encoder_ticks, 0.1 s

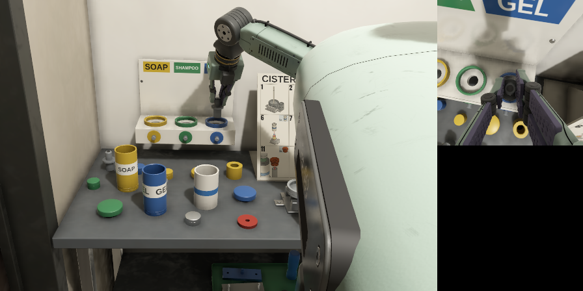R joints 3 106 -80 62 79 -81 -140, 884 356 201, 50 19 -84, 36 -93 0, 17. Torso joints 575. Camera -146 216 518, 90 11 -41, 14 -99 4
2077,3259,1140,2753,2947,1122,454,17,575

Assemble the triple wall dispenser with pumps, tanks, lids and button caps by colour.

2071,3250,1134,2742,2937,1134,448,10,575
